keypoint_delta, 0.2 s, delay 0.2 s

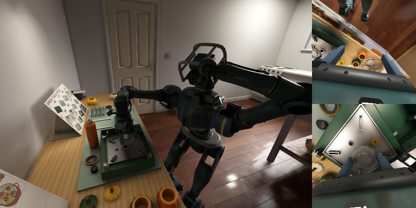R -154 484 609, 1 100 1, 18 -1 98, 66. L 182 292 497, 0 100 0, 67 0 -74, 110. Base. Camera 618, 1 42 91, 100 -2 0

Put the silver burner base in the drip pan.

R502516488502499507499500488 L500500500
